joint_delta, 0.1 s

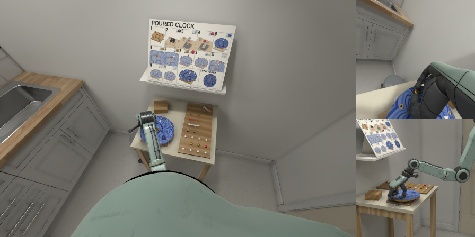R joints -1 15 97 7 -75 -11, 666 48 39, 0 0 -100, 98 21 0, 9, tips 22 35 128, 24 73 130, 8 53 78, -13 50 69. Torso joints 710. Base. Head -17 53. Camera 101 -22 822, 58 -18 -80, -30 -96 0

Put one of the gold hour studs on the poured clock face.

R500500500500500500502t500500500i499503500m500500501r500500501 B500500500 E500500
